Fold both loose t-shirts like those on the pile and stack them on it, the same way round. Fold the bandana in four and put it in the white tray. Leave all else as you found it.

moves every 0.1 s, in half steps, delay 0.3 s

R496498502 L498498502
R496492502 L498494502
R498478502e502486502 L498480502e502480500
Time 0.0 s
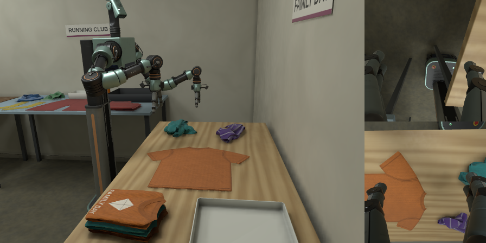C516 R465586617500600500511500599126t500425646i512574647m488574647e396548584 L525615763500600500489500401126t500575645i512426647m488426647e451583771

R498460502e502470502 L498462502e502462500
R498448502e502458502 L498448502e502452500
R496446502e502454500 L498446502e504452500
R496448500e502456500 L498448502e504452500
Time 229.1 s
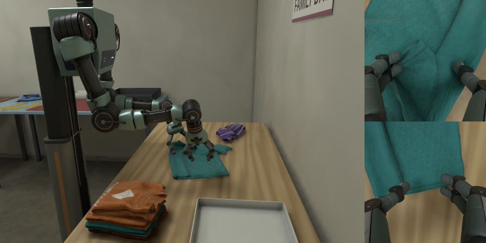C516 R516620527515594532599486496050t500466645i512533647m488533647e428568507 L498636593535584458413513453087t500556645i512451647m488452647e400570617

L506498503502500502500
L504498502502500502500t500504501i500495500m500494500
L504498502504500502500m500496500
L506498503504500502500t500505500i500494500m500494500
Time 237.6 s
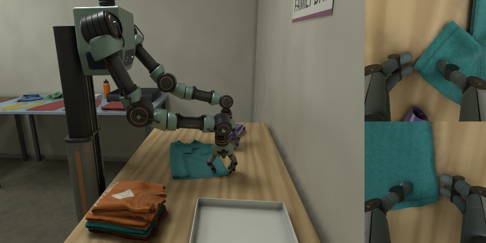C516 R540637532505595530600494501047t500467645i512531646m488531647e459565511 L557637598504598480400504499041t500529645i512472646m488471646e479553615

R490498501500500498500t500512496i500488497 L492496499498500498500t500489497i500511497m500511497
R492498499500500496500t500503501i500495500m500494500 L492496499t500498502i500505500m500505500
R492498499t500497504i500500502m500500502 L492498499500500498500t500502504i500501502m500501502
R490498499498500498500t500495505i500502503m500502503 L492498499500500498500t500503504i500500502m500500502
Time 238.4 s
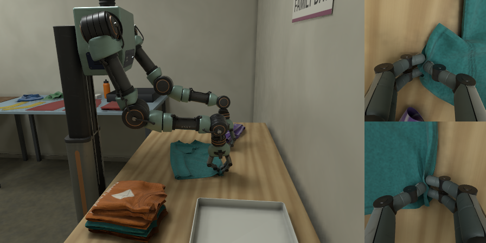C516 R537637532508595530600492501000t500492640i512509643m488510643e454567511 L555638598506598480400506499000t500506641i512491644m488491644e474557614

R492498499t500509497i500493498m500492498 L492498499t500496499i500504499m500504499
R490500499t500515493i500488495m500487495 L492498499t500490495i500508497m500509497
R492500501i500489496 L494498501t500488494i500510496m500510496
R494498501t500512494 Lt500490495i500509497
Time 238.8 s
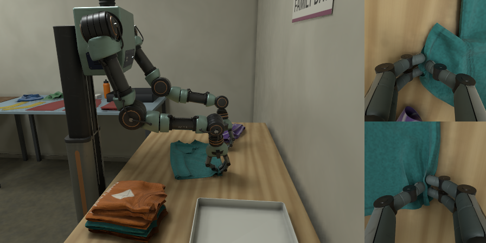C516 R536637532510595530599489501000t500492642i512509644m488509644e451568511 L553637598508598480400508499000t500508642i512492644m488491644e472559614

R496498500t500510495i500492497m500491496 Lt500491496i500507497m500507497
Rt500508497i500493498m500493498 L498498500t500493497i500506498m500506498
Rt500510496i500492497m500491497 Lt500490496i500508497m500508497
Rt500515492i500487494m500487494 Lt500484492i500513494m500513494
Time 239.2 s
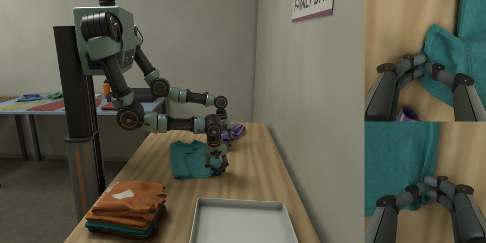C516 R535637532511595530599488501000t500495641i512506644m488507644e449568511 L553637598508598480400508499000t500505642i512494644m488493644e471559614

R496498500t500517491i500486494m500485493 L496498500t500483490i500514493m500514493
R492500501t500514493i500488495m500488495 L492498499t500483490i500515493m500515493
R490500501t500514492m500487494 L488500499
R490500501t500516491i500486493m500486493
Rt500517490i500485493m500484493
Rt500513493i500489495m500488495 Lt500485492i500513494m500513494
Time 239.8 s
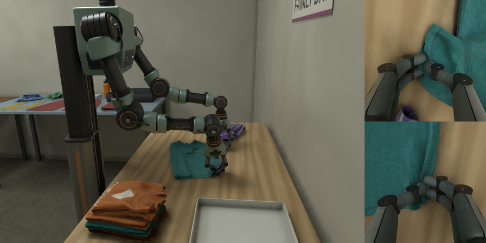C516 R534637532511595530599488501000t500495642i512506645m488506645e449568511 L552637598508598480400508499000t500504642i512494644m488494644e470560614

Lt500491496i500508497m500509497
Rt500516492i500487494m500486494 Lt500496498i500505498m500505498
Rt500518490i500485493m500484492 Lt500493497i500507498m500507498
Lt500490495i500509496m500509496
Ri500484492 Lt500488493i500511495m500511495
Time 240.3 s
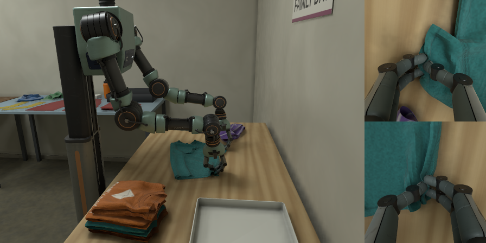C516 R533637532511595530599488501000t500495643i512506645m488506645e448568512 L551637598508598480400508499000t500505643i512494645m488494645e469560614

L498498500t500484491i500514493m500514493
R498498500500502498500 L496492502498498496500t500482489i500515492m500515492
R498496500 L492484501497498494500
R496492500502502496500t500516491i500486493m500486493 L488476501497498494500t500487493i500511495m500511495
R496488500t500514492i500488494m500487494 L486470500497498494500t500493497i500506498m500507498
R494488499500502496500t500513493i500488495m500488495 L484470500495496491500t500495498i500505498m500505498
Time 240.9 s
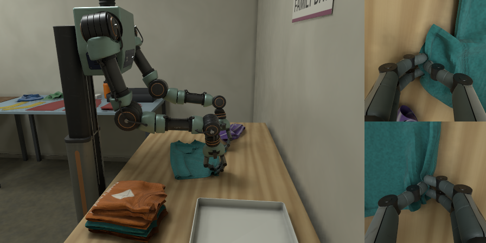C516 R533637532512595530599488501000t500495643i512506645m488506645e448568512 L551637598509598480400509499000t500505643i512494645m488494645e468561614

R494488499500502496500 L480470500495496491500
R494488501503502494500t500514492m500487494 L476470501495496491500t500494498m500506498
R494486501503502494500t500515492i500487494 L472468501495496489500
R492488499502502496500t500516491m500486493 L468470503495496489500i500506498
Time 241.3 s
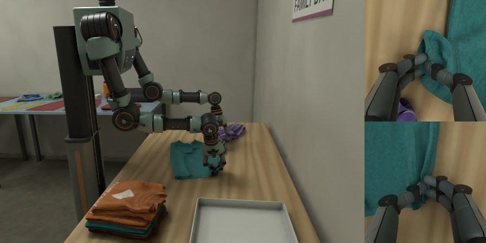C516 R532635532515594530599485499000t500495643i512506645m488506645e445569512 L548631598516596477401515496000t500505643i512494645m488494645e461564614

R490488499502502496500i500486493 L462470502495496489500t500493497
R490488499503502494500m500485493 L458470501493496489500m500507497
R490488501503502494500t500517490 L456474501493496489500i500507497
R490490501501502494500i500485493m500485492 L451478503493496487500
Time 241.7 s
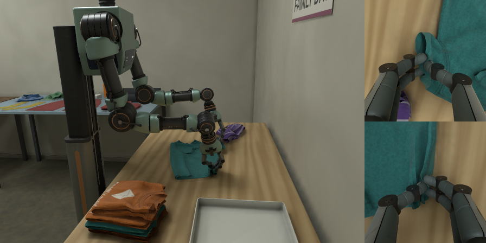C516 R532633532518593532598482498000t500495643i512506645m488506645e442569512 L544626599522594475403521493000t500505643i512494645m488494646e451568614

R490492501501504494500t500518490m500484492 L449482503495496487500
R488494501503504494500t500518489 L445486502495496487500
R488494501503502494500t500519489i500484492 L445490502493496487500
R486496500503502494500 L441494502493494487500
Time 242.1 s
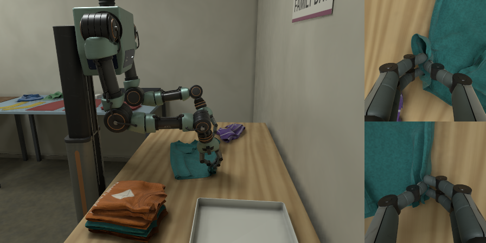C516 R530631532522592532597478496000t500495643i512505645m488506645e438570512 L533620599532590471405530488000t500505644i512494646m488494646e437570615

R486496500503504494500 L443498502493494489500
R488498501503504494500 L445504502493496489500
R490500501503502494500 L445508502493496487500
R490502501502502496500 L451512503493496487500
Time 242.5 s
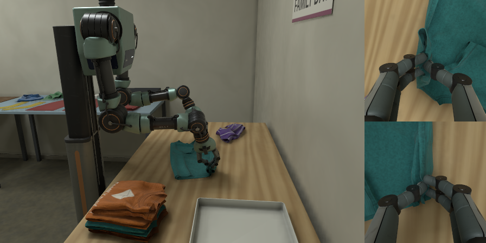C516 R527630532527590534596474493000t500495643i512505645m488506645e433570512 L522618599541586469409538484000t500505644i512494646m488494646e421570615

R488502499502502496500 L454516501493494487500
R490502499503502494500 L458518501493496487500
R490504499503502494500 L460520502495496489500
R492504501501504494500 L464524502495496489500
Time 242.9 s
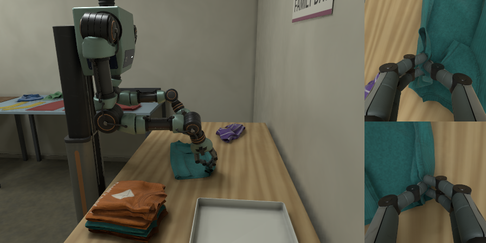C516 R525631532530589535595471490000t500495643i512505645m488506645e429570512 L512620600549580466413544479000t500505644i512494646m488494646e406567617

R492504501 L468524501495496489500
R494506501502502496500 L474524499495496489500
R494506499502502496500 L480524500495496491500
R496506500502502496500 L484522500495496491500
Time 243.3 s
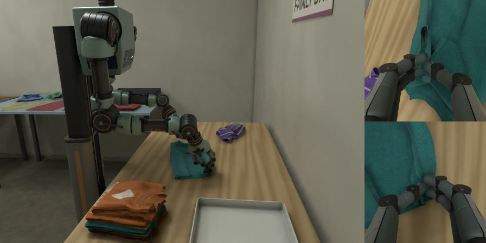C516 R524632533534587535594468488000t500495643i512505645m488506645e426570512 L505625600556575465417550474000t500505644i512494646m488494646e395563619

R496504500502502496500 L486520500497498492500
R496504500500502496500 L490518501497498494500
L492516501497498494500
R498500500500500498500
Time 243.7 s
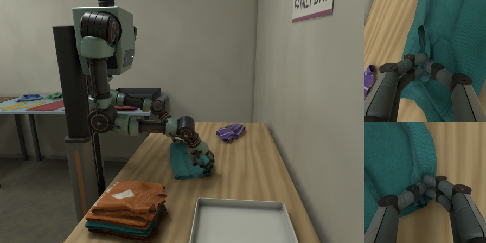C516 R523633533537586536593466487000t500495643i512505645m488506645e423570511 L501629600562570464422555470000t500505644i512494646m488494646e391561620

L496502500
hold
hold
hold
